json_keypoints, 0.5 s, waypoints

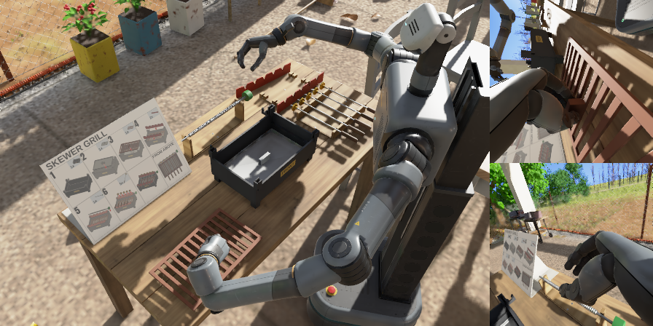R 577 -251 294, 24 74 -63, 97 -19 15, 24, tips 17 27 124, 25 67 125, 6 67 124, -14 68 121. L 576 377 56, 57 -34 -75, 51 86 0, 8, tips 17 -43 122, 25 -67 125, 6 -67 124, -13 -40 62. Base. Camera 322 1004 1165, 14 -66 -73, -98 -20 -1
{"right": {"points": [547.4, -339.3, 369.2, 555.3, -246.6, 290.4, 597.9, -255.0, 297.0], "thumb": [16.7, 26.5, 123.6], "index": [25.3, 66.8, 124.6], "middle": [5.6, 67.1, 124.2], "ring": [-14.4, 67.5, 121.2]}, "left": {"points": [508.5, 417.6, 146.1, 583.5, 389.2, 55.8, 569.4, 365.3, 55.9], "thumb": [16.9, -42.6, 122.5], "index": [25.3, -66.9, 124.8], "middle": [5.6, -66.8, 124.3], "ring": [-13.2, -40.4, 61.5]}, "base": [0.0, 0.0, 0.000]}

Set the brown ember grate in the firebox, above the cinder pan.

{"right": {"points": [545.4, -341.0, 369.7, 553.5, -248.1, 290.9, 596.0, -256.5, 297.6], "thumb": [16.6, 26.5, 123.1], "index": [24.9, 67.0, 124.7], "middle": [5.6, 67.5, 124.3], "ring": [-14.9, 67.4, 121.2]}, "left": {"points": [500.4, 373.2, 269.9, 568.7, 344.9, 174.8, 558.2, 327.9, 174.4], "thumb": [21.1, -71.2, 107.1], "index": [24.4, -49.9, 119.5], "middle": [5.6, -51.1, 117.6], "ring": [-13.3, -41.5, 56.9]}}
